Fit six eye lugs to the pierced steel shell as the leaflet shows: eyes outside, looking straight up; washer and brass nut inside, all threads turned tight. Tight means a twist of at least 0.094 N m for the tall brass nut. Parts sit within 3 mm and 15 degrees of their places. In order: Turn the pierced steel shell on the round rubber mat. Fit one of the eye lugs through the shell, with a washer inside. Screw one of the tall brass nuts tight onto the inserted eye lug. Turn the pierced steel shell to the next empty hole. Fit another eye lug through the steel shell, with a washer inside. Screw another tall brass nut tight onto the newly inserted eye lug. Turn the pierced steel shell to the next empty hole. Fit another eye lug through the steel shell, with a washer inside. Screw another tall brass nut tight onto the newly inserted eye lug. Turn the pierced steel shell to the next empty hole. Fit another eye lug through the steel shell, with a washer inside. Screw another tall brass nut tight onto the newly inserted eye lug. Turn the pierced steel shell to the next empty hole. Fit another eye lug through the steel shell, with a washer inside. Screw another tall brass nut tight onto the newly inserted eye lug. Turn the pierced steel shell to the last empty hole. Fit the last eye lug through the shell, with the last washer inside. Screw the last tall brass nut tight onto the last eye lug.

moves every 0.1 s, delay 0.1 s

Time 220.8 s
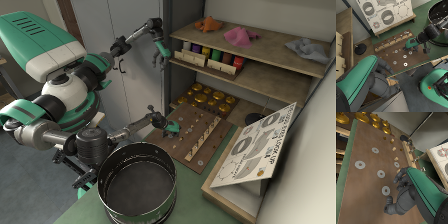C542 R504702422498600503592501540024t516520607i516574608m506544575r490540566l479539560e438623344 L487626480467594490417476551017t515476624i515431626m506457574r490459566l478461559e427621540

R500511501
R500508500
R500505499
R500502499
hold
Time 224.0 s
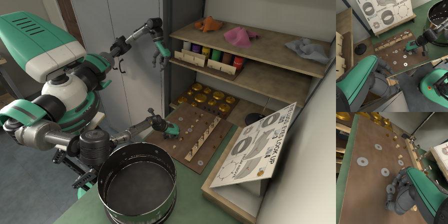C542 R504707423498600503592501540011t517528606i518564607m506544567r490540560l479540554e439627346 L487626480467594490417476551017t515476624i515431626m506457574r490459566l478461559e427621540

Ri501494498m500500497r500501498l500501498 L520510491501501497500
R500500500 L527514487501501496500
R500499500 L535518482501501496500
R500497500t500504498m500501498r500501499l500501499 L541521479501502495500
R500495500 L546523477501502494500e530506485
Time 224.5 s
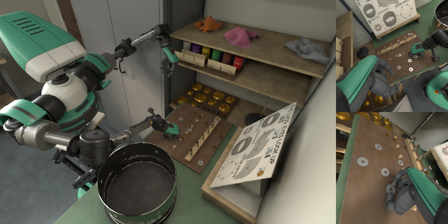C542 R504707423498600503592501540011t517528606i518565608m506544564r490541557l478541552e439626346 L501633474471595492417479552017t515476624i515431626m506457574r490459566l478461559e436623537

R500492499t500502499i501495498r500501499 L547524476501502493500
R499487497502502502500t500501499i500497498m500500502r499501500l500499501 L547523475501502493500
R497483493503505503500m500499503r500500502l501499502 L546525476501502493500
R496476489506509506500m500499503e495486486 L547524476501502492500
R495472485508512508500m500500503r500499502l501499502 L548524476502502492500e527508473
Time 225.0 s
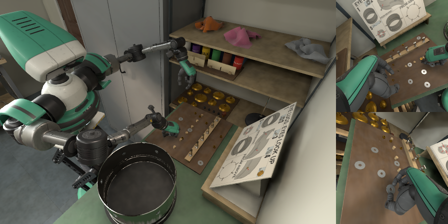C542 R503701422495600506594503535011t517528607i518565608m506544565r490542558l478541553e438624343 L525645462481598495418487555017t515476624i515431626m506457574r490459566l478461559e452627526

R494469479511516511500i501496499m500500502 L548524475502502493500e525507471
R492468475513519513500m500500501 L547523475501502493500e525506468
R490468473514521514500t500502499i501495499m500500499r500501499 L547524475501502493500
R490469472514522514500t500503499i501495498m500500498l500501499 L547525477501501493500
R490468472515522514500t500504498i501494497m500500497r500501498l500501498 L544525481501501493500
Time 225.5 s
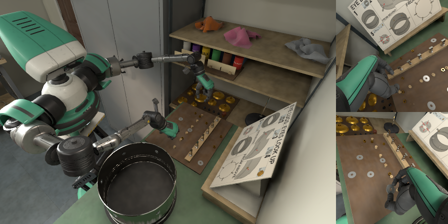C542 R499684411481593531598518506011t517528607i518564608m506544567r490542559l479540554e432617331 L551658450491600498419494558017t515476624i515431626m506457574r490459566l478461559e466631509

R490468473515522515500r500501498 L539526485501501494500
R489469473515522515500m500501498l500501498 L532527492501501495500
R488469473515522515500r500501498e478494475 L527528498501501496500
R488469472515522515500m500501499e476493477 L520528505
R488469472515521515500 L514528509500500498500
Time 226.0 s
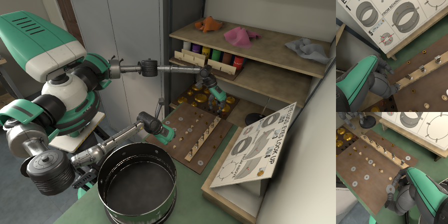C542 R493668398478575562587544477011t517528607i518564608m506545563r490543556l478542551e421615316 L569672445498600500420498560017t515476624i515431626m506457574r490459566l478461559e474635492

R487475471515521515500 L510526512
R488477470516521514500 L508519510
R486485467517520514500 L505514507
R485492464517520515500 L503509505
R484500462517520515500e464510479 L502504502
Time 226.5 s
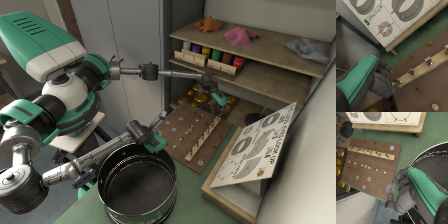C542 R487655383490550586560572465012t517528607i518564608m506545563r490543556l478542551e407616304 L573683450499600500420499560017t515476624i515431626m506457574r490459566l478461559e474638487

R484505462518520514500e463511482
R485512466518519514500 L500500500
R487517471517519514500
R490525480517520514500
R493531488517520513500
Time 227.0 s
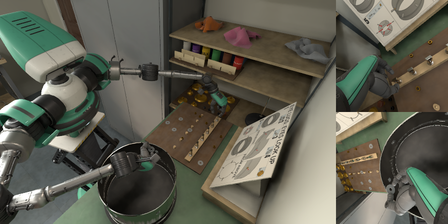C542 R481659366515521597527593475012t517528607i518564608m506545563r490543556l478542551e389622295 L573684450500600500420500560017t515476624i515431626m506457574r490459566l478461559e474638486

R495535497516518512500
R497535503515516511500
R498530508512513509500
R499524511509510507500
R499516513505507505500
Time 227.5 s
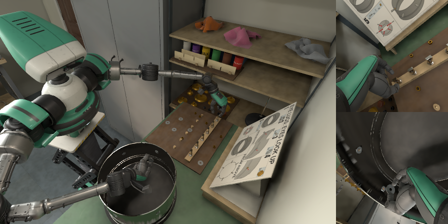C542 R481675366540502592504600496012t517528607i518564608m506545563r490543556l478542551e382630294 L573684450500600500420500559017t515476624i515431626m506457574r490459566l478461559e474638486

R500509513e506499501
R500504511501501501500e506497501
R500502508
R500500504500500500500
hold
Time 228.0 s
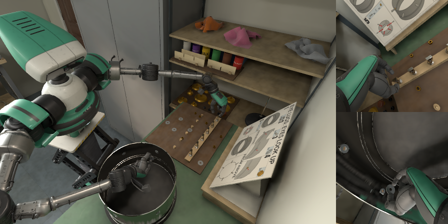C542 R481679372544500590499600500012t517528607i518564608m506545563r490543556l478542551e384631294 L573684450500600500420500559017t515476624i515431626m506457574r490459566l478461559e474638486

hold
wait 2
L503502501t500498500i500503500
L505506501t500497500i500504499
L506510501t501487497i502514496m500500498r500500498l500499498
L505512501500500499500t499500500i500501500m499500500r500500501l501500500
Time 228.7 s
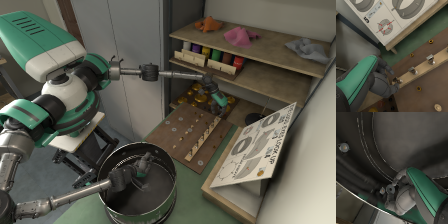C542 R481679372544500590500600500012t517528607i518564608m506545563r490543556l478542551e385630294 L574685451500600500420500559014t516474624i515433625m506457574r490459566l478461559e475638484

L503510501t500492498i501508498m500500499r500500499l501500499
L501508501t499504502i498494502m500500501r500500501l500500501
L500504501t500497500i500502500
Lt500505502i499494502l500500501
hold
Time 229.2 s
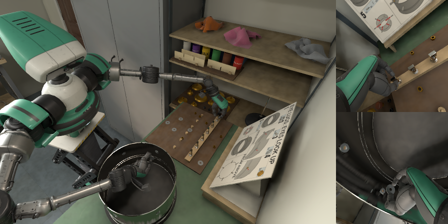C542 R481679372544500590500600500012t517528607i518564608m506545563r490543556l478542551e385630294 L576690451500600500420500559007t515469624i516438625m506457574r490460566l479461559e475639481

hold
Lt500496500i500503500
Lt500493500i500506500
Li500506500
Lt500494500i501506500
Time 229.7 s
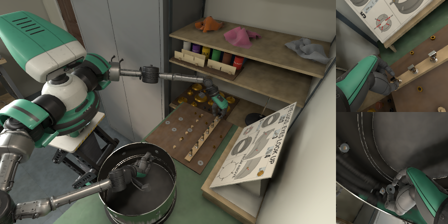C542 R481679372544500590500600500012t517528607i518564608m506545563r490543556l478542551e385630294 L576690451500600500420500559006t515468625i516438626m506457574r490459566l479461560e475639481

Lt500494500i501506500
Lt500494500i501506500
Lt500498499i500503499
Lt500493497i501508497m500500499r500500499l500500499
Lt501488495i502513495m500500497r500500497l500500497
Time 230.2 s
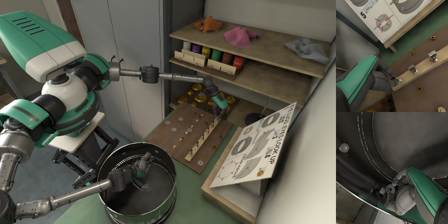C542 R481679372544500590500600500012t517528607i518564608m506545563r490543556l478542551e385630294 L576690451500600500420500559000t515463625i516443627m506457574r490459566l479461560e475639481

Lt502484494i503515494l501500497
Lm500500497r500500497
Li502515494m500500497r500500497l501499498
Lm500500497l501500498
Lt502491497i501509497m500500497r500500497l500500498
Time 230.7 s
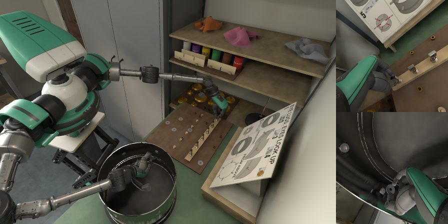C542 R481679372544500590500600500012t517528607i518564608m506545563r490543556l478542551e385630294 L576690451500600500420500559000t515461624i517446625m506457570r490460562l479461556e475639481

Lm500500497r500500497l500500498
Lm500500497l500500498
Lt502490497m500500497r500499497l500499498
hold
L499499500i501510496m500499498l500499499
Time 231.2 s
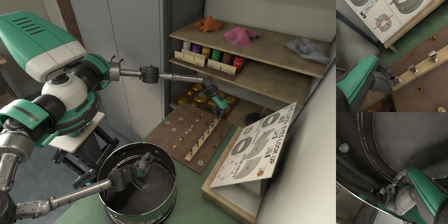C542 R481679372544500590500600500012t517528607i518564608m506545563r490543556l478542551e385630294 L576690451500600500420500559000t515461624i517446625m506456565r490459558l479460553e475639481

Lm500499498r499499499l500499499
hold
Lr499499499l500499499
Lt503489496r500498499
L500498500t503488496
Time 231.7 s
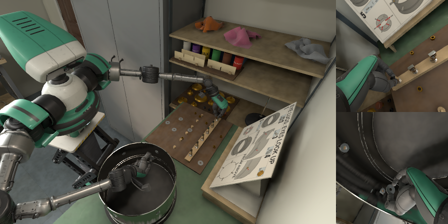C542 R481679372544500590500600500012t517528607i518564608m506545563r490543556l478542551e385630294 L576690451500600500420500559000t515461624i516446625m506455563r490458556l478458551e475639481

L500496500i502510496r500499500
L499492500i502511496
L497487500
L493481500
L488476499
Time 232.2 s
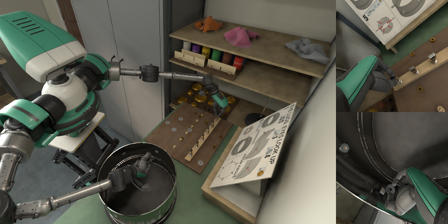C542 R481679372544500590500600500012t517528607i518564608m506545563r490543556l478542551e385630294 L575686451501600500420500559000t515461624i517446625m506455563r490457556l478458551e475638483

L480474495e491496533
L470476489t503486495i502513495
L461482483
L456488477499499501500
L455494473499498504500
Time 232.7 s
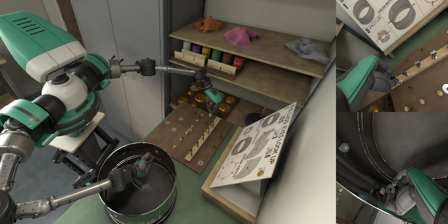C542 R481679372544500590500600500012t517528607i518564608m506545563r490543556l478542551e385631294 L561675445501600500419501559000t516461624i516446625m506455563r490457556l478458551e470638499

L458498472498497508500
L464500474497496513500
L470501479496493518500
L475501482495491523500
R500500500 L480501485494490526500e508499483
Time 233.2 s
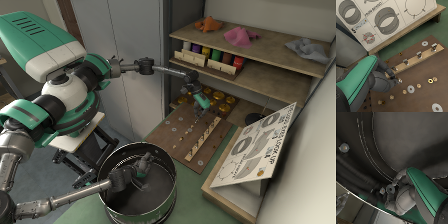C542 R481679372544500590500600500012t517528607i518564608m506545563r490543556l478542551e385631294 L541674433481598495416487552000t516461624i516446625m506455563r490457556l478458551e468638504

L482501487493489527500e509499482
L483502488494489528500e506501483
L482503488494489528500e506503483
L482502488494488527500
L482502488495486526500
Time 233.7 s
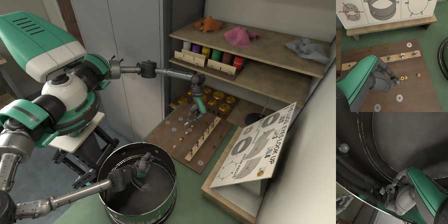C542 R481679372544500590500600500012t517528607i518564608m506545563r490543556l478542551e385631294 L530674425440576476422452540000t516461624i516446625m506455563r490457556l478458551e472639496

L481503488497485525500
L480503488498483524500
Rt499504498i501493497 L479503489499482523500
L479503489500481522500
L478503489501480522500
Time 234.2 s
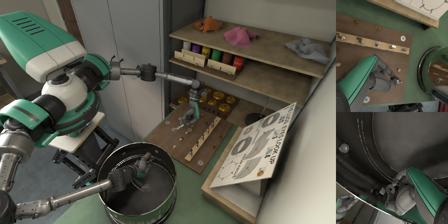C542 R481679372544500590500600500012t517528607i518564608m506545563r490543556l478542551e385631294 L520675417425544451440423522000t516461624i516446625m506455563r490457556l478458551e471644494

L478503489501479523500
L478502489501479523500e491507516
L478503489501480522500
L477502488500480522500
L477503487500481521500
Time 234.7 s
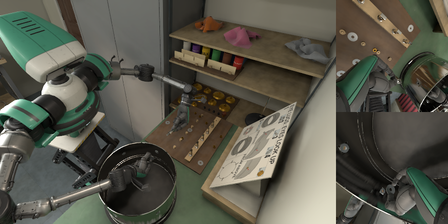C542 R481679372544500590500600500012t517528607i518564608m506545563r490543556l478542551e385631294 L508675410436516425471404504000t516461624i516446625m506455563r490457556l478458551e467648501

L478503487501483519500
L480504485501487515500
L482505483500491511500
L486506482500494507500
L489506483500497504500
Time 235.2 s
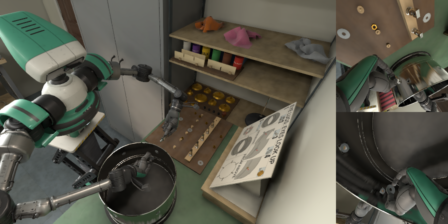C542 R481679372544500590500600500012t517528607i518564608m506545563r490543556l478542551e385631294 L499677402454501411498400500000t516461624i516446625m506455563r490457556l478458551e462652507

L492505486
L495504491
L497503495
hold
hold
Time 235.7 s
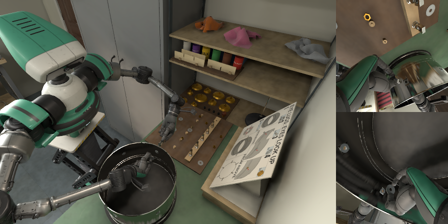C542 R481679372544500590500600500012t517528607i518564608m506545563r490543556l478542551e385631294 L496679396455500411500400500000t516461624i516446625m506455563r490457556l478458551e463654505

hold
R499501503501503499500 L502497497501498499500
R498501506501505499500 L503494494501496499500
R497500505 L503493492501495499500
R499499503 L501495492502496499500
R500500501 L499498493501497499500
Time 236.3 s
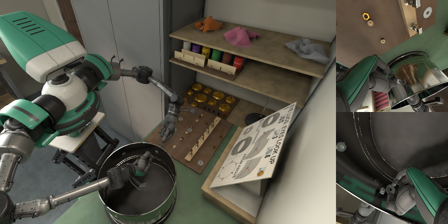C542 R480679373548499588501600501012t517528607i518564608m506545563r490543556l478542551e384630294 L497678394459502409499400499000t516461624i516446625m506455563r490457556l478458551e463653504

L497500495
hold
hold
L500500500
hold
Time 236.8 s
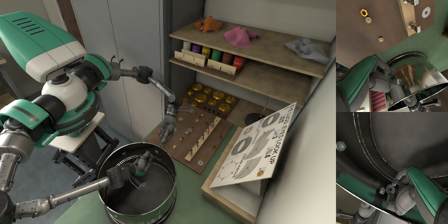C542 R480679373548499588501600501012t517528607i518564608m506545563r490543556l478542551e384630294 L497678392462503408498400498000t516461624i516446625m506455563r490457556l478458551e463653504

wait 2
L498500499
L496500498
L495501497
L496502496
L496502496
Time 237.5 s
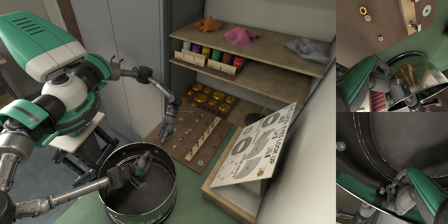C542 R480679373548499588501600501012t517528607i518564608m506545563r490543556l478542551e384630294 L496678391462503408498400498000t516461624i516446625m506455563r490457556l478458551e463654504

L496501496e502497499
L497500496
L498499497
L499500498
hold
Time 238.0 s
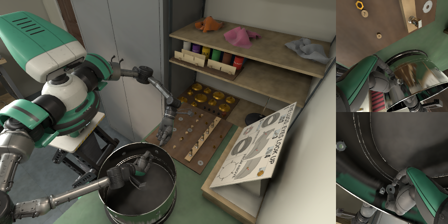C542 R480679373548499588501600501012t517528607i518564608m506545563r490543556l478542551e384630294 L494679389462503408498400498000t516461624i516446625m506455563r490457556l478458551e464653503

hold
hold
L499499498
L498499496
L497499495
L498499496
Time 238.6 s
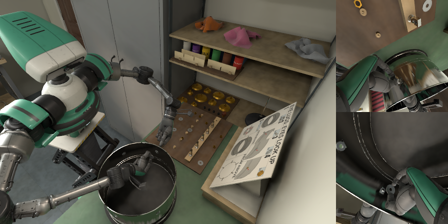C542 R480679373548499588501600501012t517528607i518564608m506545563r490543556l478542551e384630294 L494679388462503408498400498000t516461624i516446625m506455563r490457556l478458551e464653503

hold
L499499499
hold
hold
R504498500
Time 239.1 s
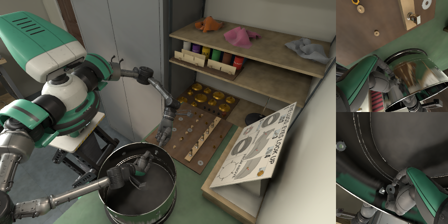C542 R480679373548499588501600501012t517528607i518564608m506545563r490543556l478542551e384630294 L493679387462503408498400498000t516461624i516446625m506455563r490457556l478458551e464653502

R508497501
R510496501
R510497501
R506499503
R502501505
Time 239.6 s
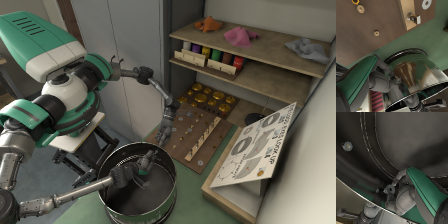C542 R484678374548499588500600501012t517528607i518564608m506545563r490543556l478542551e387630295 L493679387462503408498400498000t516461624i516446625m506455563r490457556l478458551e464653502

R500501505
R500501504
R500501503
R499501503
R499501503
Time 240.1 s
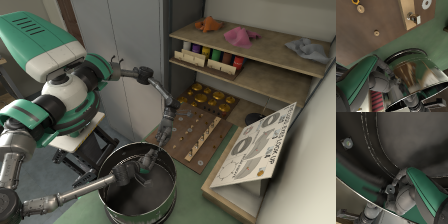C542 R485679376548499588501600501012t517528607i518564608m506545563r490543556l478542551e389631296 L493678387462503408498400498000t516461624i516446625m506455563r490457556l478458551e464653502

R500501503
R500501503
R500501502
R501500502
R502499503
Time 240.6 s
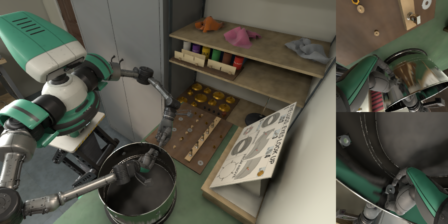C542 R485679377548499588501600501012t517528607i518564608m506545563r490543556l478542551e390631296 L493678387462503408498400498000t516461624i516446625m506455563r490457556l478458551e464653502

hold
hold
hold
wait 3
R499499499
hold
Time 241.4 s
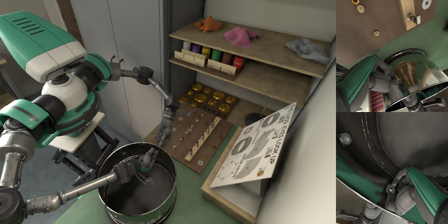C542 R485679378548499588501600501012t517528607i518564608m506545563r490543556l478542551e391631296 L493678387462503408498400498000t516461624i516446625m506455563r490457556l478458551e464653502

hold
hold
R501500502
R501499504
R501499504
R501499503
